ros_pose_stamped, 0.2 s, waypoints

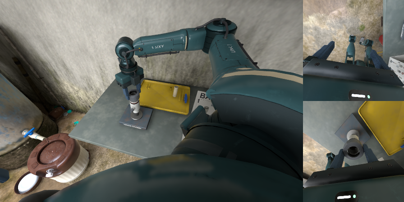R 435 -282 969, -1 -1 -100, 0 -100 1, 57. L 313 162 1096, 0 0 -100, 0 -100 0, 110. Base. Head -45 46. Camera 87 -57 1339, 49 -49 -72, -71 -71 0
right_pose: {position: {x: 0.4348, y: -0.2821, z: 0.9691}, orientation: {x: 1.000, y: -0.002, z: -0.005, w: 0.004}}
right_gripper: {position: 0.0574}
left_pose: {position: {x: 0.3131, y: 0.1624, z: 1.0963}, orientation: {x: 1.000, y: 0.000, z: 0.000, w: 0.001}}
left_gripper: {position: 0.1100}
base: {forward: 0.0000, left: 0.0000, turn_left: 0.000}
head: {pan: -0.784, tilt: 0.804}

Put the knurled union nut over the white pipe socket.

right_pose: {position: {x: 0.4338, y: -0.2813, z: 0.9556}, orientation: {x: 1.000, y: -0.001, z: -0.005, w: 0.004}}
right_gripper: {position: 0.0475}
left_pose: {position: {x: 0.3128, y: 0.1625, z: 1.0963}, orientation: {x: 1.000, y: 0.000, z: 0.000, w: 0.001}}
